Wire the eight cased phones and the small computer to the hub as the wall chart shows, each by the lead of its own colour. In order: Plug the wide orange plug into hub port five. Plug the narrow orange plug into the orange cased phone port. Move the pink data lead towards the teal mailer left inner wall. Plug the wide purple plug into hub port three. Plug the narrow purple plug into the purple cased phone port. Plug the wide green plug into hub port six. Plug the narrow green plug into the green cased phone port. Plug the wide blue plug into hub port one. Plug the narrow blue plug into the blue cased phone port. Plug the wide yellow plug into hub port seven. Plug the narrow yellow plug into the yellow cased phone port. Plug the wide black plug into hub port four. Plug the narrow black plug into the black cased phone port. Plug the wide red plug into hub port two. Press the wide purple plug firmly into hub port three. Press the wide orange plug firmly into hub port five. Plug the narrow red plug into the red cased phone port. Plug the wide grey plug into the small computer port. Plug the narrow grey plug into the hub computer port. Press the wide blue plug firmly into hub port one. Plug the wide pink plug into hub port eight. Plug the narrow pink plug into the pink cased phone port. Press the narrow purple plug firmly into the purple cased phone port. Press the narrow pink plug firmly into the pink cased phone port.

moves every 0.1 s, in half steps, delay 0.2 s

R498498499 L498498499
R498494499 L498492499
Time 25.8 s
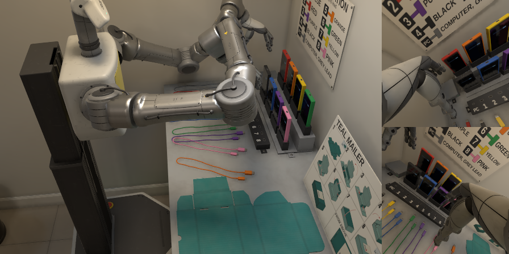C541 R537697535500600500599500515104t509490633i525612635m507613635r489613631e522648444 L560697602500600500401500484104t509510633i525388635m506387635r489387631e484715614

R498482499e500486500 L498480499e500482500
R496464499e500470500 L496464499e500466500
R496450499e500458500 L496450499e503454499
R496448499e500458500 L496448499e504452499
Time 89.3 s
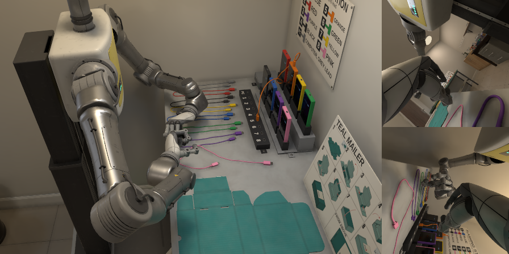C541 R492724487577533555450478583009t517533622i518568624m507547581r489544571e455663369 L473741500491562422554569548009t517467622i518431624m506454580r489456571e437731615

B480458491
B476450488
B474446487
B473444487
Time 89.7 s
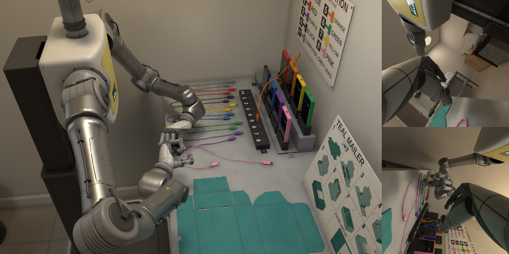C541 R487724471578533553452478585009t517533622i518568624m507547581r489544571e449662356 L468741484489562422555569547009t517467622i518431624m506454580r489456571e435731602

B474447488
B477453489
B482463492
B488475494
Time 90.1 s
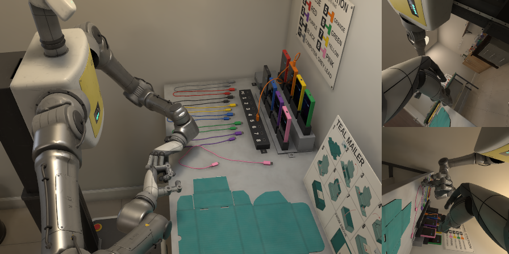C541 R477724439580533550455477586009t517533622i518568624m507547581r489544571e433663324 L458741454486562423557569545009t517467622i518431624m506454580r489456571e430731571

B494488497
hold
hold
hold
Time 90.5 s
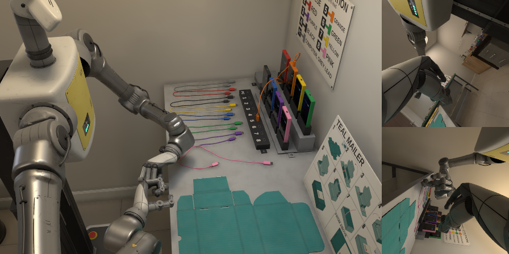C541 R474724432581533549456478587009t517533622i518568624m507547581r489544571e429663317 L456741446485562423558569544009t517467622i518431624m506454580r489456571e429731564

hold
L495498496
hold
hold
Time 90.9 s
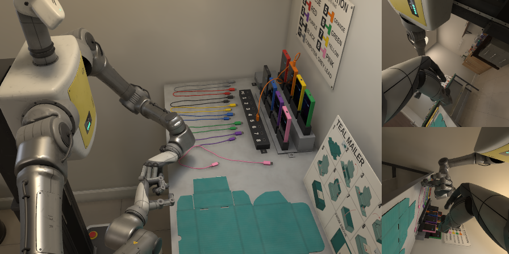C541 R474724432581533549456478587009t517533622i518568624m507547581r489544571e428663317 L456741446485562423558569544009t517467622i518431624m506454580r489456571e429731564

hold
hold
hold
R492494498506504505500 L504486506502506490500
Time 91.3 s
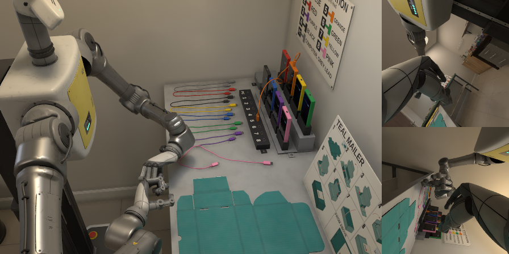C541 R474724432581533549456478587009t517533622i518568624m507547581r489544571e428663317 L456741447485562423558569544009t517467622i518431624m506454580r489456571e429731564

R487490494516508512500 L511474514506512478500
R481486489526512519500 L523466526511520467500
R475486486535516525500 L530464534514524460500
R471490482539520529500 L540468543519526454500
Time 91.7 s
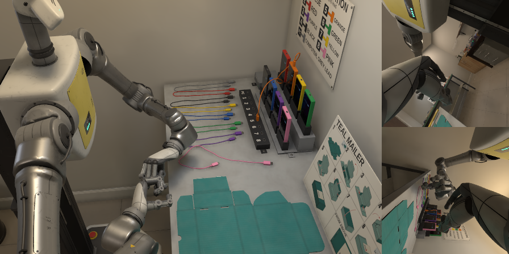C541 R472723431580534549463465586009t517533622i518568624m507547581r489544571e426663316 L459737449488567427570558542009t517467622i518431624m506454580r489456571e436726565

R469496477543524531500 L542474548522526453500
R470502475543526531500 L546480552525526452500
R472510476543526531500 L548486553526526453500
R472516476541526530500 L549492556527526455500
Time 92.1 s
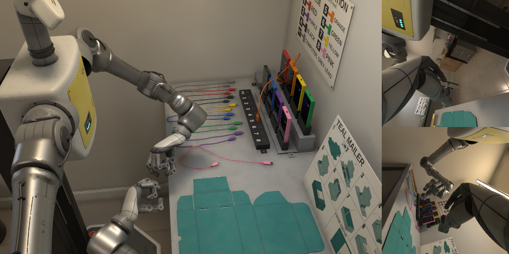C541 R466722426580538547487435575009t517533622i518568624m507547581r489544571e419666315 L468733459500580439591524533009t517467622i518431624m506454580r489456571e452714570

R474520475541528530500 L551496557527526455500
R478522476542530528500 L553500558529526456500
R479526479542530528500 L553502558530526459500
R478528481541528526500 L554504560529528461500
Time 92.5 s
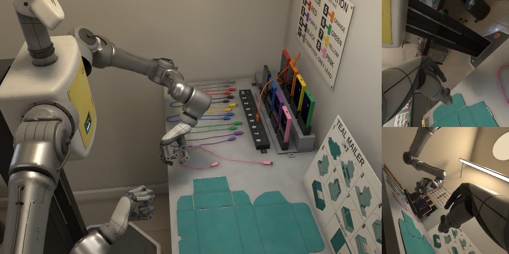C541 R461726420580542543517416551009t517533622i518568624m507547581r489544571e410674316 L480732472518587454598488515009t517467622i518431624m506454580r489456571e463700573

R480528482542528524500 L554506563531530462500
R483526483536528521500 L558506565532532464500
R486522487532524517500 L558508565533532467500
R489518490524518511500 L559510567534532470500
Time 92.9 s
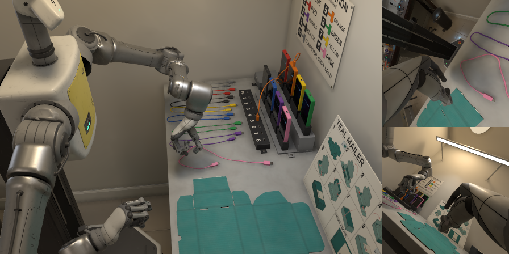C541 R458731416580544541538410522009t517533622i518568624m507547581r489544571e404682319 L492733484532588466593463492009t517467622i518431624m506454580r489456571e468692574

R492512494516514508500 L559512567536534470500e526436510
R495506497508508506500 L558514569536536475500e524436509
L561514573535536477500
L559516572535536481500e515452505
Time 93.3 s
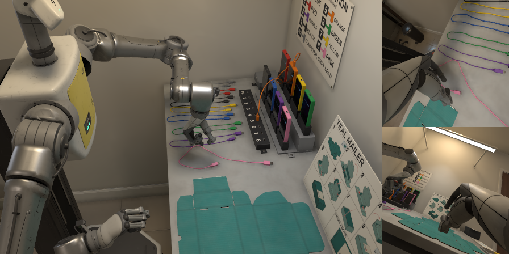C541 R456735413581545538548412502009t517533622i518568624m507547581r489544571e397689322 L507736500546586480574450456009t517467622i518431624m506454580r489456571e475677577

L558518574538538485500e520442500
L557520573541538488500
L555522572542538491500
L548528567542536495500e518466484
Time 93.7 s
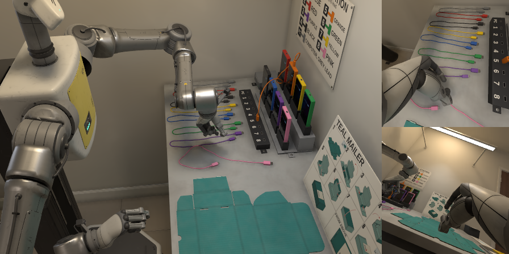C541 R456735413581545538548412502009t517533622i518568624m507547581r489544571e397689322 L520739515551585490552459425009t517467622i518431624m506454580r489456571e478667577

L544532562543536498500e526460472
L535534552541534502500e528466464
L525534540535530505500e524480463
L514530526526522506500e517494468
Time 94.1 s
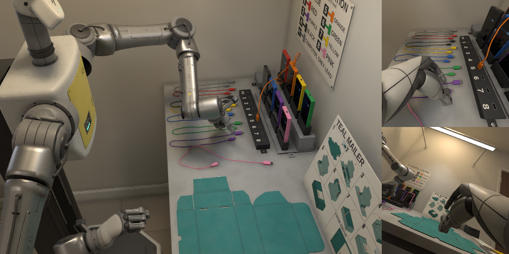C541 R456735413581545538548412502009t517533622i518568624m507547581r489544571e397689322 L530746529551586502529485406009t517467622i518431624m506454580r489456571e482660573

L505524518518516504500e512500475
L498516508510508502500e508500484
Le504500491
L497500501
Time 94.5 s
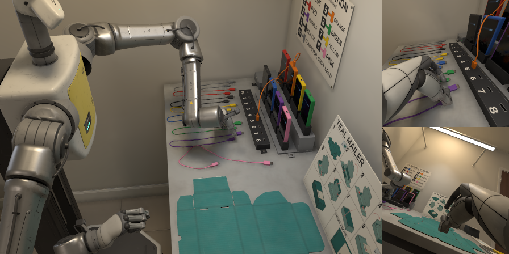C541 R456735413581545538548412502009t517533622i518568624m507547581r489544571e397689322 L533751533549587508517500401009t517467622i518431624m506454580r489456571e485659568

hold
L499500502500502500500
L509506504500514500500
L518510508500524500500
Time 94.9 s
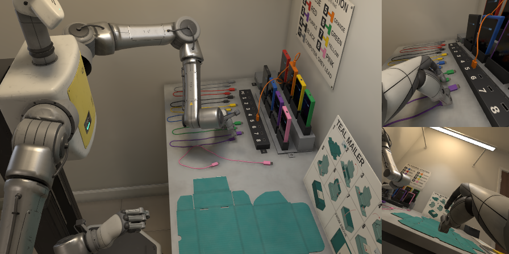C541 R456735413581545538548412502009t517533622i518568624m507547581r489544571e397689322 L533751533549587508517500401009t517467622i518431624m506454580r489456571e485659567

L524514511500530500500
L524514509498528499500
L514518507498518499500
L505522503
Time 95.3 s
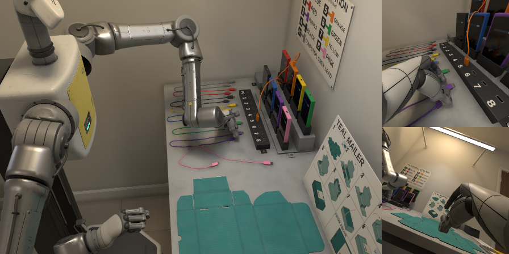C541 R456735413581545538548412502009t517533622i518568624m507547581r489544571e397689322 L538754534550587499498500400009t517467622i518431624m506454580r489456571e484658570

L500524500
L499520502
L496518503500500500500
hold
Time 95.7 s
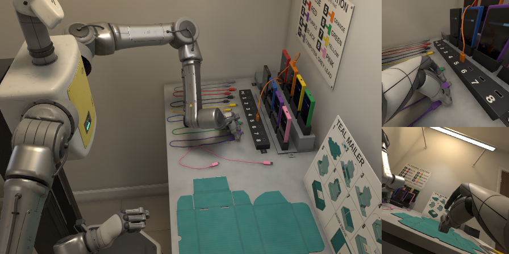C541 R456735413581545538548412502009t517533622i518568624m507547581r489544571e397689322 L539757534550586497495500400008t517467621i519432623m506454580r489456571e484660570

Lt500497500i500503499m500500499
Lt500492498i501509497m500500497r500500497
Lt501484495i502516493m500500496
Lt503474491i505523487m500500496r500500497
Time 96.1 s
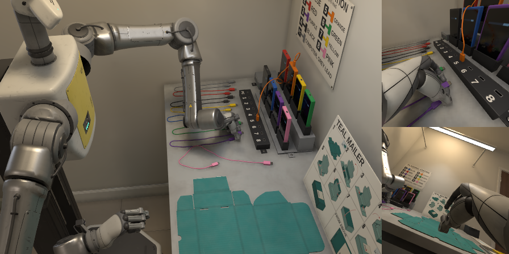C541 R456735413581545538548412502009t517533622i518568624m507547581r489544571e397689322 L539757534550586497494500400006t517466621i519433622m506454580r489456571e484660569

Lt503468486i506527482m500500497r500500497
Lt503469486m500500497r500500497
L497510507t503468486i506528482m500500497r500500497
L497498507t504468486i506528481m500500497r500499497
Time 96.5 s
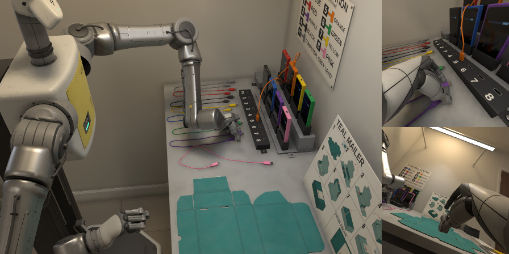C541 R456735413581545538548412502009t517533622i518568624m507547581r489544571e397689322 L539758533550586496494499400003t518464620i519436621m507454575r489456567e484661569

L497480507t504468486m500500497r500499497
L497446505t504468484i506529479m500500497r500499497
L497422501t503473487i505526483m500500497r500499497
L496440500t502478490i504521487m500499497r500499497
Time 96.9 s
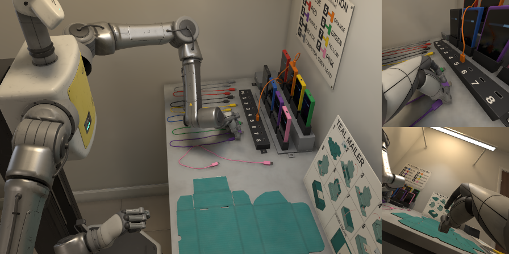C541 R457735414581545538548412502009t517533622i518568624m507547581r489544571e397689322 L539753535550587497495500400002t518462621i519436623m507453571r489455563e483657571

L497476501t502478490r500499498
Lt502479490m500499499r500499499
Lt501484493i503516491m500499499r500499499
Lt501487495i503513493m500498499
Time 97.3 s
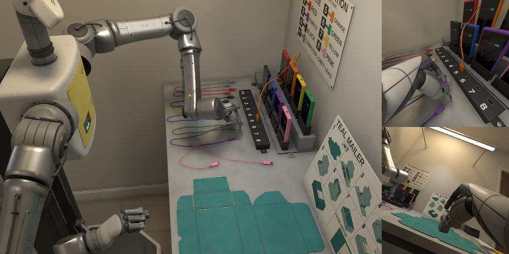C541 R456735413581545538548412502009t517533622i518568624m507547581r489544571e397689322 L539746534550587497495500400002t518463621i519436622m507452568r489454560e483651572

Lt501487495
Lt501487495i502513493r500500501
Lt501487495m500500501
Lt501487495
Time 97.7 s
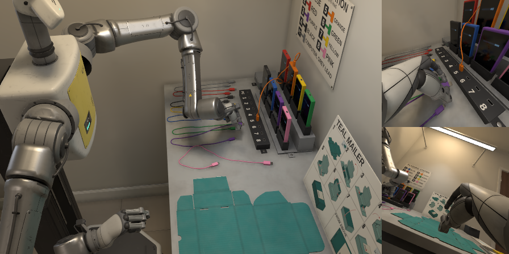C541 R456735413581545538548412502009t517533622i518568624m507547581r489544571e397689322 L539746534550587497495500400003t518463621i521436623m507451567r489453559e483651572

L496496503493492501500t501487495
L493492506483484503500t501487495
L488488512473474505500t501486495
L486484516465464508500t501486495
